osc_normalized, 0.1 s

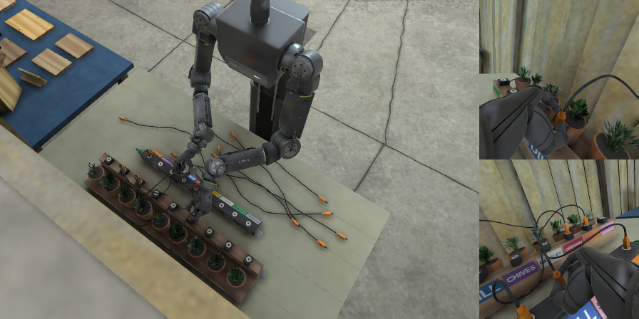R 525 -22 71, 65 57 -50, 68 -73 7, 2, tips 15 29 90, 16 50 91, 6 38 53, -8 36 46, -19 35 42. L 650 126 134, 76 -35 -55, -47 -88 -8, 2, tips 14 -28 91, 18 -48 91, 5 -38 52, -9 -37 46, -19 -35 42. Base. Camera 900 537 1314, -40 -30 -87, -59 81 0

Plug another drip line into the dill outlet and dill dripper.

[0.001, -0.003, 0.002, 0.000, 0.000, 0.000, 1.00, 0.000, 0.000, 0.000, 0.000, 0.000, 0.000, 0.000, 0.000, 0.000, 0.000, 0.000, 0.000, 0.000, 0.000, 0.000, 0.000, 0.000, 0.000, 0.000, 0.000, 0.000, 1.00, 0.000, 0.000, 0.000, 0.000, 0.000, 0.000, 0.000, 0.000, 0.000, 0.000, 0.000, 0.000, 0.000, 0.000, 0.000, 0.000, 0.000, 0.000]
